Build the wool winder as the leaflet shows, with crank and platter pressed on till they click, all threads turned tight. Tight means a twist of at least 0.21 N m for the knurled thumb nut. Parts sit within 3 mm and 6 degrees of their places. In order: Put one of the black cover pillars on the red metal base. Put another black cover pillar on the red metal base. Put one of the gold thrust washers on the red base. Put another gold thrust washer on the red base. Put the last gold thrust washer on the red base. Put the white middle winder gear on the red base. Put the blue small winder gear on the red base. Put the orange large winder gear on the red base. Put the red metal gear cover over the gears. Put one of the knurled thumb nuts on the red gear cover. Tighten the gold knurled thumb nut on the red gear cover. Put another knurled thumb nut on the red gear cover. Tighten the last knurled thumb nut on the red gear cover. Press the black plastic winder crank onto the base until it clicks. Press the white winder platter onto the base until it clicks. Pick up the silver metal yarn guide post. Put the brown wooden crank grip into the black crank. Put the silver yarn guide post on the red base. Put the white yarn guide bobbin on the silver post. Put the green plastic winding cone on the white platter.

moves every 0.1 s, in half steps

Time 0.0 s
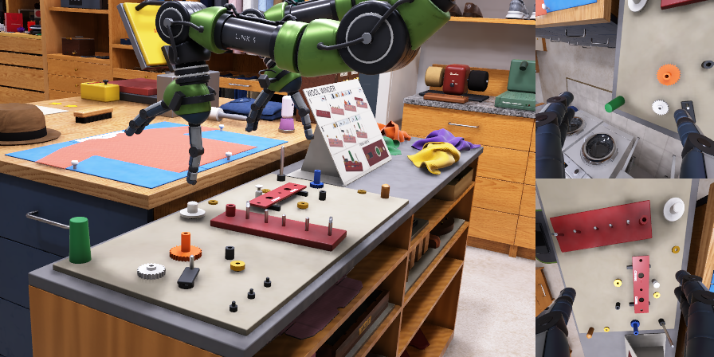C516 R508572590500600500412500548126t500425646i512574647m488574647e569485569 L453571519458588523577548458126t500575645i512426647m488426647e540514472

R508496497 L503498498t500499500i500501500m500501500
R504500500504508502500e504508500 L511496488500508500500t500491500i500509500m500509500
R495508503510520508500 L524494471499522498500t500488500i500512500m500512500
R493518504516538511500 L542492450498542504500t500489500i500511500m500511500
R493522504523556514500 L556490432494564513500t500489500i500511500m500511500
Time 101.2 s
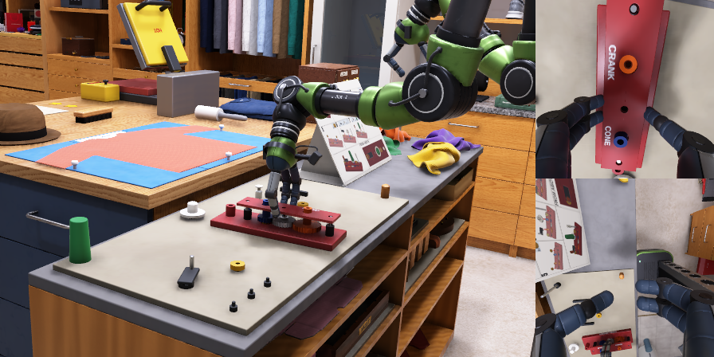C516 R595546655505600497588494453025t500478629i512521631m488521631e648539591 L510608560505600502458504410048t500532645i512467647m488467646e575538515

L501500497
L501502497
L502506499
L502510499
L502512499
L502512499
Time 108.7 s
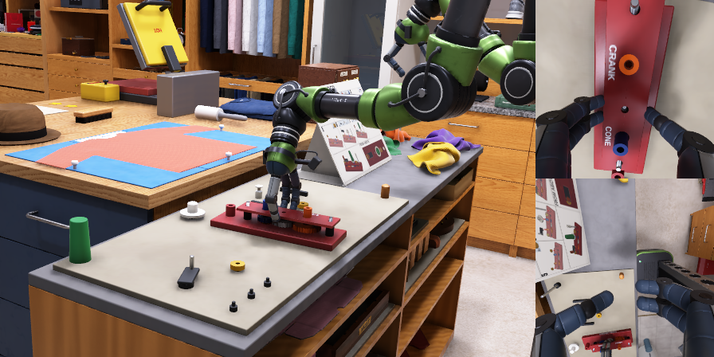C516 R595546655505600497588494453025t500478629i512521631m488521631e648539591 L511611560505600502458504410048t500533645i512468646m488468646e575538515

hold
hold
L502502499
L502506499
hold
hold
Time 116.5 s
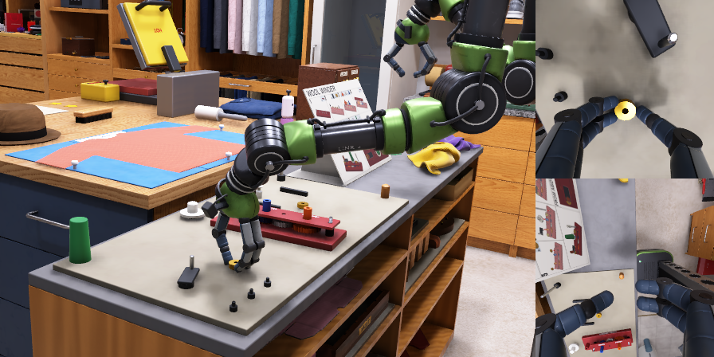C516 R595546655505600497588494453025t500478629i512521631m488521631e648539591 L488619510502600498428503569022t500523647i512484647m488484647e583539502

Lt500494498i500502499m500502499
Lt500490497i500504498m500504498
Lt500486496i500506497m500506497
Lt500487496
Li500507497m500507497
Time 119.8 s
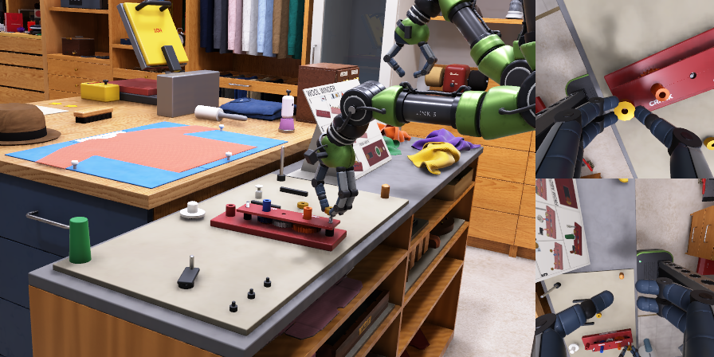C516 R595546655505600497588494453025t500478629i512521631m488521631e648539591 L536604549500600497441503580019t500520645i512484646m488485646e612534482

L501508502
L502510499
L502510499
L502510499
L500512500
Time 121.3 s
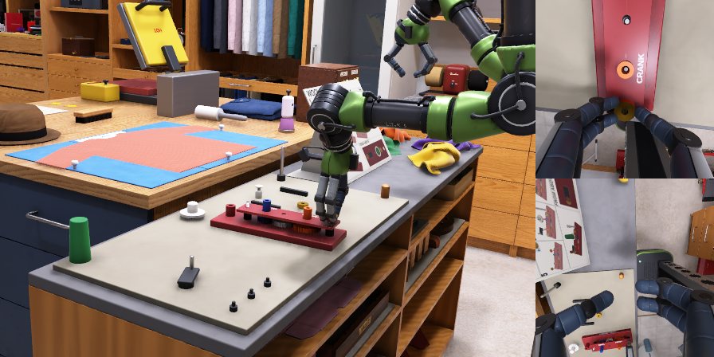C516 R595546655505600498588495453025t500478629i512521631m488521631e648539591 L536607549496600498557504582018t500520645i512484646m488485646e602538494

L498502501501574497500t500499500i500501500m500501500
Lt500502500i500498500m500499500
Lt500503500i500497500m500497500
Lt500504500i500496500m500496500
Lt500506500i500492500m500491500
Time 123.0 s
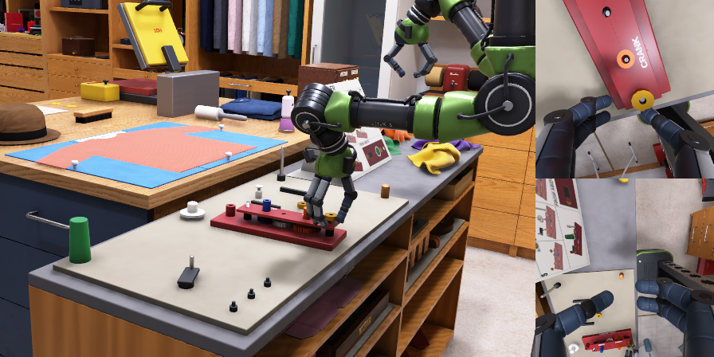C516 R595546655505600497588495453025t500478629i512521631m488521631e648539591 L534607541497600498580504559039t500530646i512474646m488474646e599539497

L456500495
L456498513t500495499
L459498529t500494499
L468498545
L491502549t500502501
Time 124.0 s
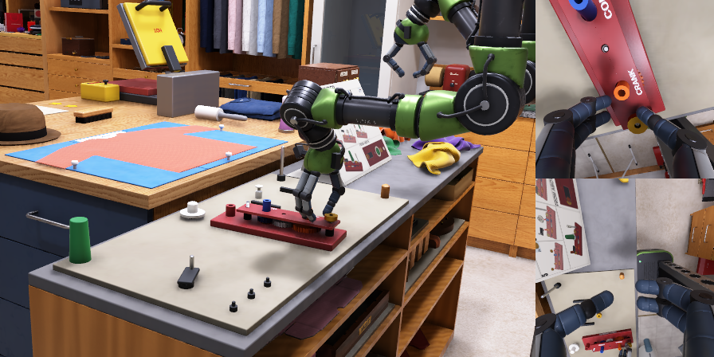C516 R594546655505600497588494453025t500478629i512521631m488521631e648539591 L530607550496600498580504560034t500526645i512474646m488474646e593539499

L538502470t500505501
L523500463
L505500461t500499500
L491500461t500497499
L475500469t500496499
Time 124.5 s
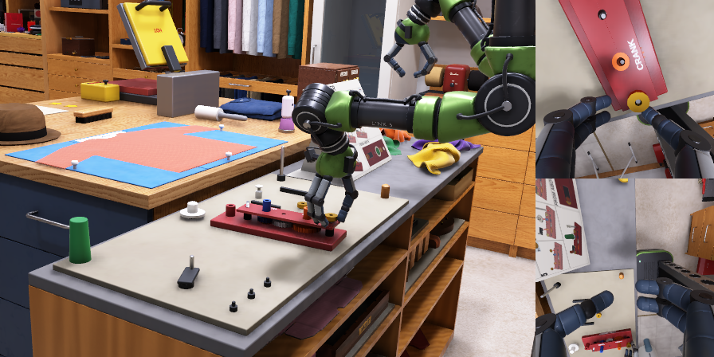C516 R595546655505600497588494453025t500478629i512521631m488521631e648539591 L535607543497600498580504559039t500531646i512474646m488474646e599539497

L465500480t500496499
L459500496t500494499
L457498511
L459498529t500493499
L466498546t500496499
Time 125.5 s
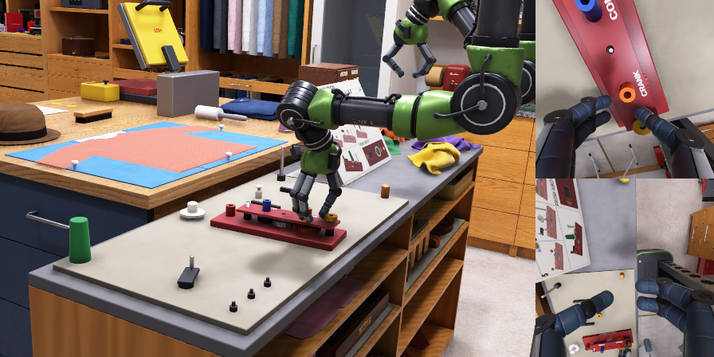C516 R594546655505600497588494453025t500478629i512521631m488521631e648539591 L528607549496600497580504559030t500522645i512474646m488474646e592539500

L546502486t500509501
L540502469t500506501
L525500462
L507500460t500499500
L491500461t500497499
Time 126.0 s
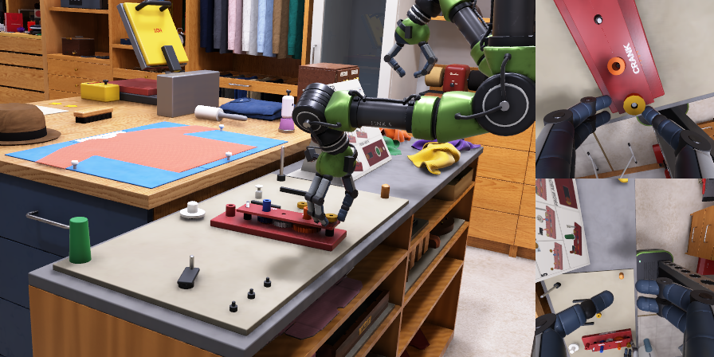C516 R595546655505600497588495453025t500478629i512521631m488521631e648539591 L535608544497600498580504559040t500531646i512474646m488474646e599539496

L475500469t500496499
L465500480
L459500496t500495499
L456500513t500494499
L459498529
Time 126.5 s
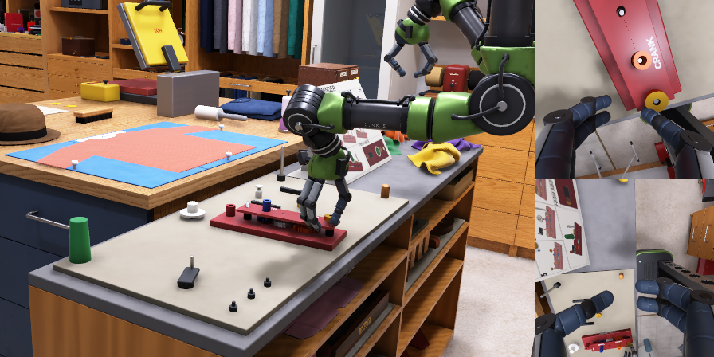C516 R595546655505600498588495453025t500478629i512521631m488521631e648539591 L530608539498600497581503559036t500528645i512474646m488474646e596539499

L466498546t500496500
L491502549t500502501
L513502544t500504501
L532500534t500506502
L544500519t500508502
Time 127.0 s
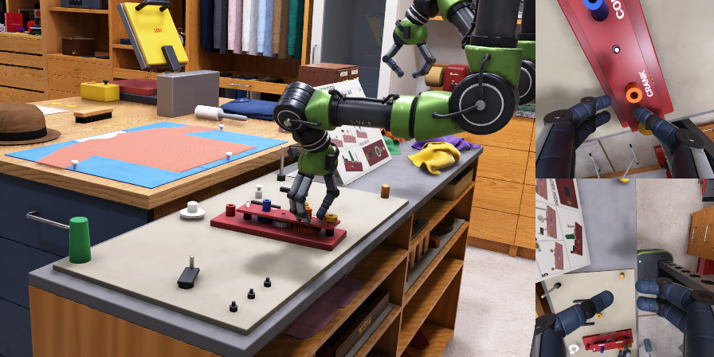C516 R594546655505600497588494453025t500478629i512521631m488521631e648539591 L527608548497600497580504559029t500521644i512474646m488474646e591539500

L549500501t500509502
L547502488t500508501
L535502484t500505501
hold
Lt500499500
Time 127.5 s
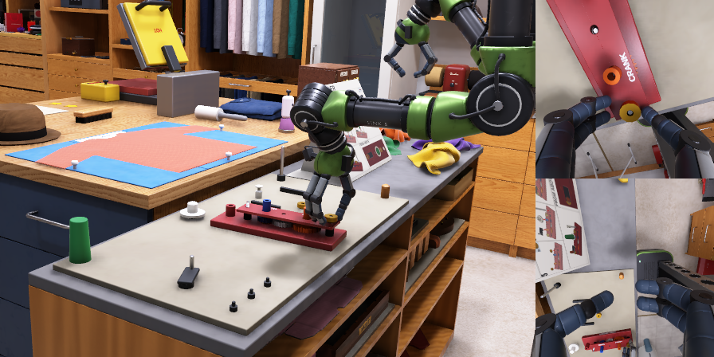C516 R595546655505600497588495453025t500478629i512521631m488521631e648539591 L534608548497600497580504560039t500531646i512474646m488474646e597539497

L502500499t500497499
hold
Lt500497499
L504498492
L507498478
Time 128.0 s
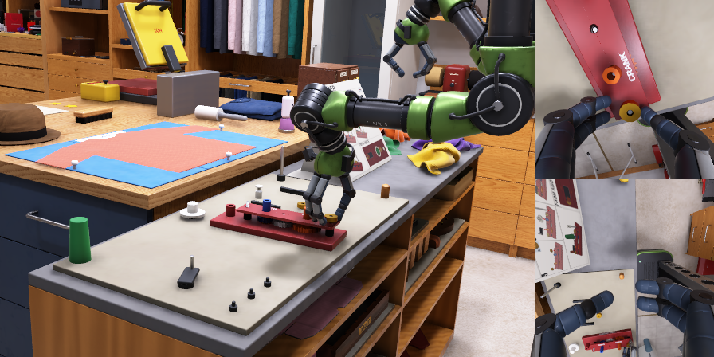C516 R594546655505600497588494453025t500478629i512521631m488521631e648539591 L534608548497600497580504559037t500528645i512474646m488474646e597539497

L504500466
L494500458t500498500
L482500462
L469500470t500496500
L460500486t500495499
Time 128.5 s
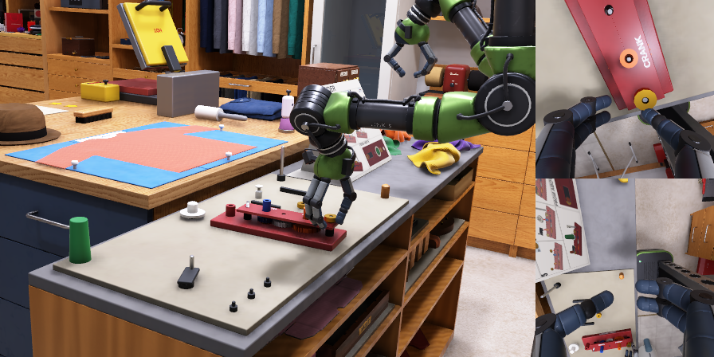C516 R595546655505600497588495453025t500478629i512521631m488521631e648539591 L533608541497600498581503559039t500530646i512474646m488474646e598539497

L454500504t500494499
L457500521t500494499
L463498539
L485500546
L504500546t500504501
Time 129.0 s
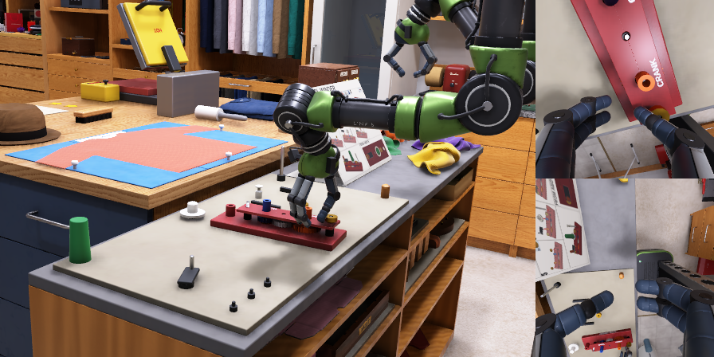C516 R594546655505600498588494453025t500478629i512521631m488521631e648539591 L526608544497600498581504559029t500520644i512474646m488474646e591539500

L523500538t500506501
L536500526t500507501
L544500509t500508502
L546502494t500509502
L542502477
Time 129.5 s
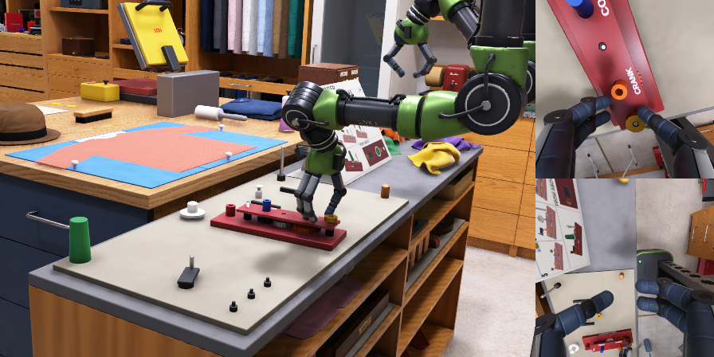C516 R595546655505600497588494453025t500478629i512521631m488521631e648539591 L531608549497600498580504560036t500528646i512474646m488474646e594539499

L532502465t500504500
L516500458t500501500
L499500458t500499500
L484502465t500498500
L469500475t500497499
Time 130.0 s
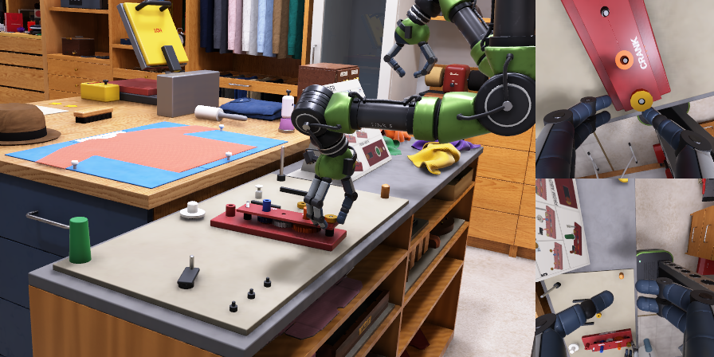C516 R595546655505600497588494453025t500478629i512521631m488521631e648539591 L534608542497600498580504559040t500532646i512474646m488474646e599539497

L461500488t500496499
L456498503t500493499
L457498521t500492499
L459498539t500489499
L465498552t500486498
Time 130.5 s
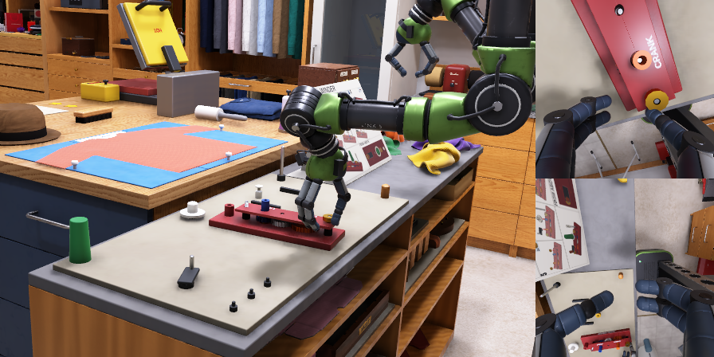C516 R596545654505600498588495453025t500478629i512521631m488521631e648539591 L530608541499600497582503558044t500536647i512474646m488474646e594539499

L480498556t500485498
L498500552t500485497
L512498540t500487497
L524498530t500495499i500502500m500501500
L532498522506496501500t500496499i500506499m500505499
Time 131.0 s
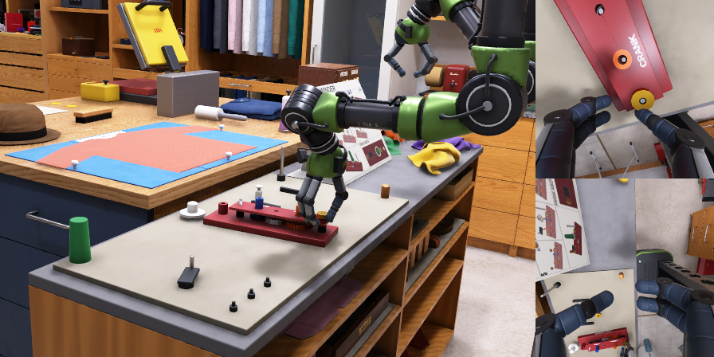C516 R595546654505600498588495453025t500478629i512521631m488521631e648539591 L531609547498600496581504558029t500521644i512475646m488474646e593539499

L530498516506472501500t500504501i500501500m500502500
L520500508504428499500t500505501
L512500499502388499500m500499501
L504498495502366499500
L503498493501358502500
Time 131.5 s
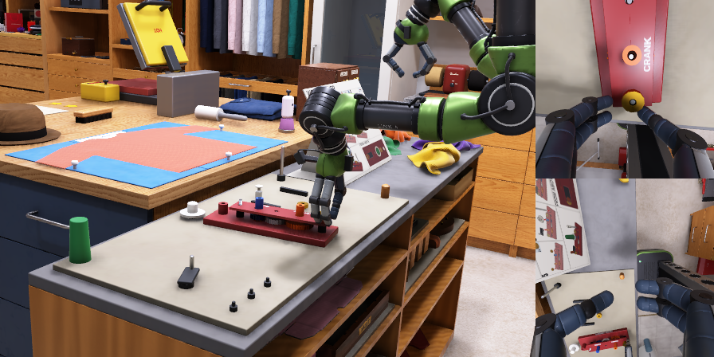C516 R594546655505600497588494453025t500478629i512521631m488521631e648539591 L535609549500600497543503590033t500526645i512476646m488476647e602538494

L498498494502354503500t500499500
L489498498502360506500
L480498499502370506500
R491502501500500500500 L477500501501382504500t500499501i500502500m500503500
L475500502503414505500t500497501i500505500m500505500
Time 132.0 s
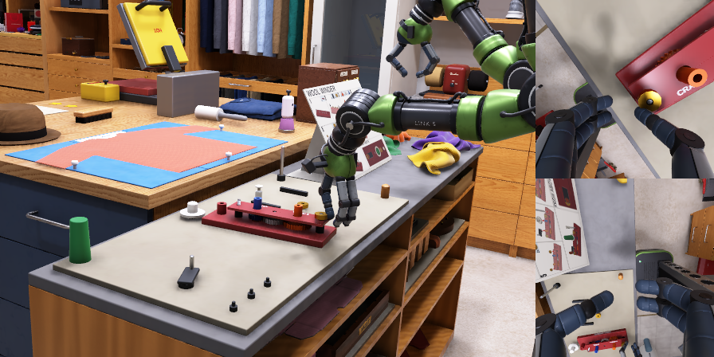C516 R596546655504600497588495453025t500478629i512521631m488521631e648539591 L538608548503600497452504588027t500520644i512476646m488476647e612535485

L478500500502450506500t500498501m500505500
R495498496 Lt500499501i500505500m500505500
Li500505500m500504500
Lt500498499i500503499m500504498
L490500492498500501500t500490497i500508498m500509497
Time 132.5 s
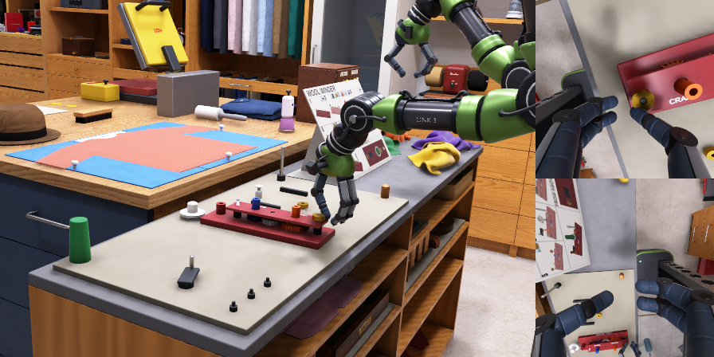C516 R595546655504600497588495453025t500478629i512521631m488521631e648539591 L536608549502600499435502576015t500515645i512483646m488483646e611534483

L490500492498526501500t500502501i500501500m500501500
L491500494498558501500
L491500497498590501500t500508503
L491500501501612502500t500508503m500498501
L493500504501626502500t500508502
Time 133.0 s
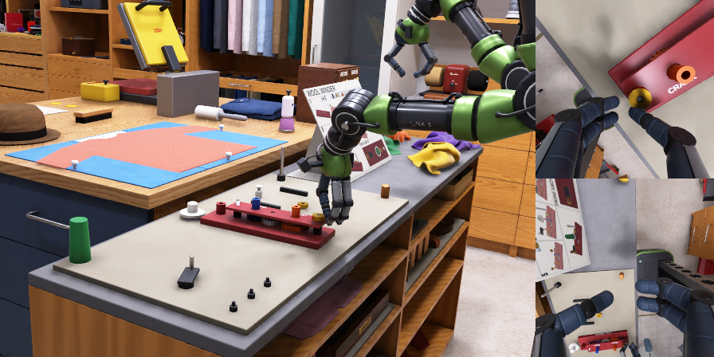C516 R595546655504600498588495453025t500478629i512521631m488521631e648539591 L535608548501600497470503595013t500514645i512485646m488485646e611535487

L497502507503634501500t500507502
L500502507502622499500
L502502506502582499500t500504501
L502500503501544497500t500503501
Lt500499500
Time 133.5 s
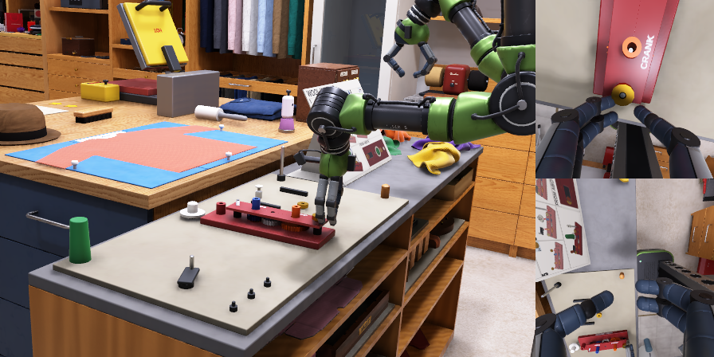C516 R595546655504600498588495453025t500478629i512521631m488521631e648539591 L535608549499600498539503592022t500521647i512480647m488484647e604538493

Lt500497499i500505499
Lt500496499i500506499
L498502504500504500500i500507499
L499502503500536500500i500508499
L501502504501578502500i500509499
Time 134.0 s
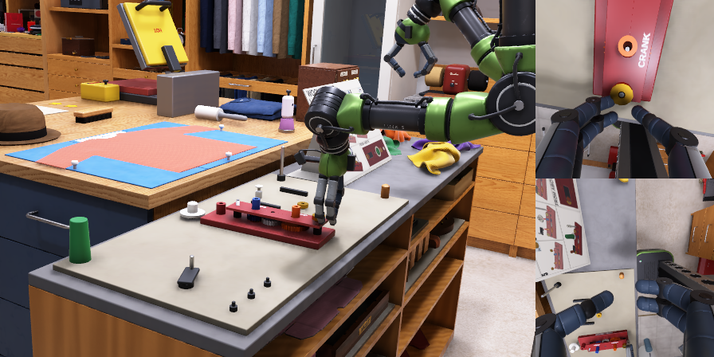C516 R595546655504600498588495453025t500478629i512521631m488521631e648539591 L535608549499600497544503590018t500517646i512479647m488484647e603538494

L501502504500614500500i500510498
L501502509502628499500i500512498
L499502513502602496500i500515496
L501502516502564496500i500520495
L503504515i500526493
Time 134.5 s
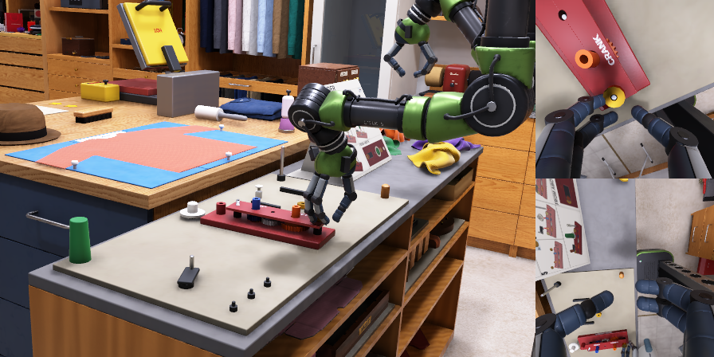C516 R594546654505600498588495453025t500478629i512521631m488521631e648539591 L535608548496600499591504542024t500517646i512468650m488484647e594539498

Li500530492
Li500533491
L515504505i500535489
Li500538488
Lt500508500i500532488m500492500
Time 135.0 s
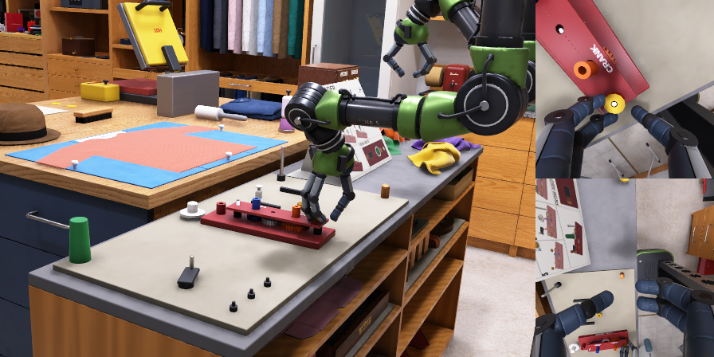C516 R594546655505600498588495453025t500478629i512521631m488521631e648539591 L534608549496600499592504538024t500517646i512468650m488484647e593539499

Li500533487
Li500534486
Li500535486
L508502504501486497500i500535485
L485502510501446497500i500536485
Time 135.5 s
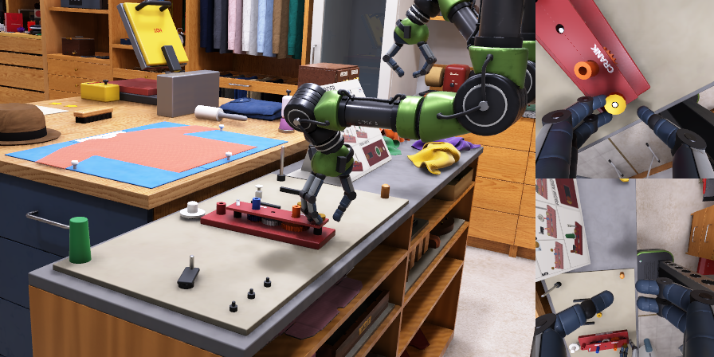C516 R594546655505600498588495453025t500478629i512521631m488521631e648539590 L533608549496600499592504540035t500525646i512470648m488476647e593539499

L470502513501404497500i500536484
L473498510503378498500i500533485
L486498507503382498500t500497500i500506498m500504501
L498500504502420499500t500499499i500491503
L504500502502458499500i500485506m500505500
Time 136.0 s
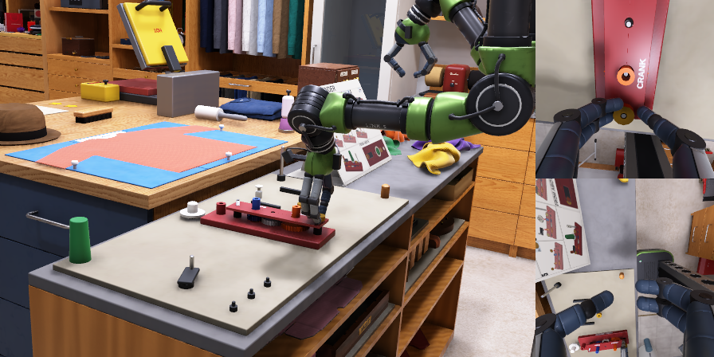C516 R595546655504600497588495453025t500478629i512521631m488521631e648539591 L529608551499600498544502590024t500525646i512488642m488479647e597539497

Lt500496499i500494504m500502499
L503500498501496502500t500484496i500509499m500511496
Lt500474490i500520493m500519492
Lt500472486i500521491m500523490
hold
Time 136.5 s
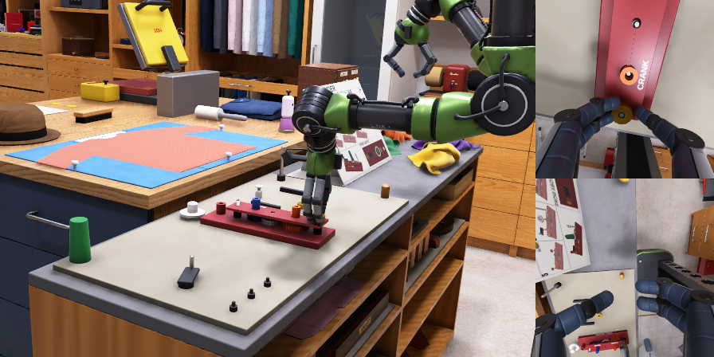C516 R595546655505600497588495453025t500478629i512521631m488521631e648539591 L529609551499600498539502592022t500522645i512486645m488480646e598539497

L501500497498516501500i500516493
L502500496498556501500t500473487m500523491
L503500498498598501500
L508500497497626499500
L508500494497622499500
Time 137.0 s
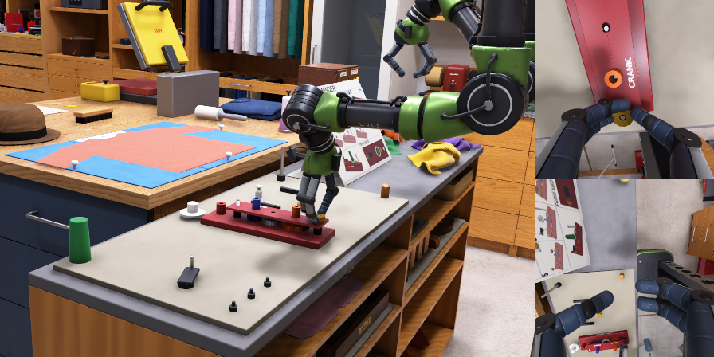C516 R595546655505600497588495453025t500478629i512521631m488521631e648539591 L529609552497600499574503568010t500516642i512497640m488481646e592539500

L507498496499584498500t500479491i500507498m500525490
hold
hold
hold
L501500494t500482492i500505497m500524491
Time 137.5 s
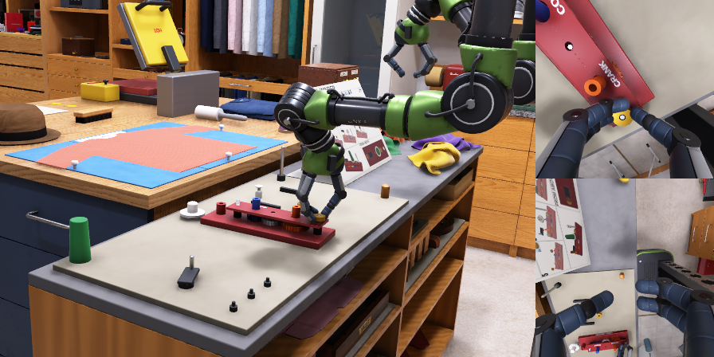C516 R595546655504600497588495453025t500478629i512521631m488521631e648539590 L529609552497600500593503537009t500515643i512497641m488480646e588539502

Lt500485494i500504498m500520493
Lt500494498i500502499m500508498
Lt500501500i500499500m500499500
Lt500501500i500498501m500498500
Lt500502500i500497501m500497500
Lt500503500i500496501m500496500
Li500495501
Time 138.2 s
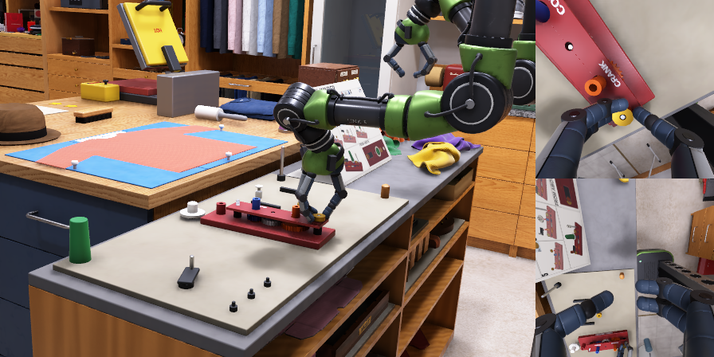C516 R595546655505600497588495453025t500478629i512521631m488521631e648539591 L529608552498600499593502537016t500520643i512496641m488477647e588539502

Lm500496500
Lt500499500i500495501
Li500494501
L501500494499498498500
L500500493500464500500
